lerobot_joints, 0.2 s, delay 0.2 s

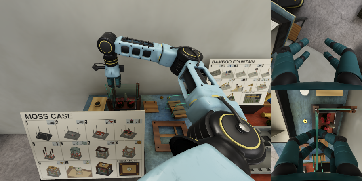R joints 96 48 -85 95 93 -99 84, 507 -223 294, 4 -2 -100, 79 -61 4, 0, tips 18 -6 130, 19 7 131, -19 7 131, -19 -6 130. L joints 124 76 -123 104 -82 89 109, 444 393 252, 1 0 -100, 10 100 0, 36, tips 19 26 131, 19 -26 131, -19 -26 131, -19 26 131. Torso joints 750. Base. Head -39 44. Camera 118 -50 654, 56 -45 -70, -62 -78 0
{"right_j1.pos": 96.3, "right_j2.pos": 48.2, "right_j3.pos": -84.8, "right_j4.pos": 95.1, "right_j5.pos": 92.8, "right_j6.pos": -98.7, "right_j7.pos": 84.4, "right_grip.pos": 0, "right_thumb_x.pos": 18.2, "right_thumb_y.pos": -6.3, "right_thumb_z.pos": 130.2, "right_index_x.pos": 18.6, "right_index_y.pos": 7.0, "right_index_z.pos": 130.6, "right_middle_x.pos": -18.6, "right_middle_y.pos": 6.7, "right_middle_z.pos": 130.6, "right_ring_x.pos": -18.6, "right_ring_y.pos": -6.5, "right_ring_z.pos": 130.2, "left_j1.pos": 124.3, "left_j2.pos": 76.2, "left_j3.pos": -122.7, "left_j4.pos": 103.6, "left_j5.pos": -82.4, "left_j6.pos": 88.5, "left_j7.pos": 109.5, "left_grip.pos": 32, "left_thumb_x.pos": 18.8, "left_thumb_y.pos": 25.6, "left_thumb_z.pos": 131.2, "left_index_x.pos": 18.6, "left_index_y.pos": -26.2, "left_index_z.pos": 131.0, "left_middle_x.pos": -18.6, "left_middle_y.pos": -26.1, "left_middle_z.pos": 131.3, "left_ring_x.pos": -18.6, "left_ring_y.pos": 25.7, "left_ring_z.pos": 131.0, "t1.pos": 749.9, "forward.pos": 0.0, "left.pos": 0.0, "turn_left.pos": 0.0, "pan.pos": -38.7, "tilt.pos": 44.1}

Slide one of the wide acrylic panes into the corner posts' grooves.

{"right_j1.pos": 92.7, "right_j2.pos": 49.1, "right_j3.pos": -89.5, "right_j4.pos": 96.9, "right_j5.pos": 89.7, "right_j6.pos": -91.6, "right_j7.pos": 85.0, "right_grip.pos": 0, "right_thumb_x.pos": 18.2, "right_thumb_y.pos": 15.9, "right_thumb_z.pos": 117.1, "right_index_x.pos": 18.6, "right_index_y.pos": -26.5, "right_index_z.pos": 104.9, "right_middle_x.pos": -18.6, "right_middle_y.pos": -28.9, "right_middle_z.pos": 102.9, "right_ring_x.pos": -18.6, "right_ring_y.pos": 26.6, "right_ring_z.pos": 105.7, "left_j1.pos": 124.5, "left_j2.pos": 76.1, "left_j3.pos": -122.6, "left_j4.pos": 103.5, "left_j5.pos": -82.3, "left_j6.pos": 88.8, "left_j7.pos": 109.4, "left_grip.pos": 32, "left_thumb_x.pos": 18.8, "left_thumb_y.pos": 25.6, "left_thumb_z.pos": 131.1, "left_index_x.pos": 18.6, "left_index_y.pos": -25.8, "left_index_z.pos": 130.9, "left_middle_x.pos": -18.6, "left_middle_y.pos": -25.9, "left_middle_z.pos": 131.2, "left_ring_x.pos": -18.6, "left_ring_y.pos": 25.3, "left_ring_z.pos": 130.9, "t1.pos": 747.8, "forward.pos": 0.0, "left.pos": 0.0, "turn_left.pos": 0.0, "pan.pos": -38.6, "tilt.pos": 44.1}
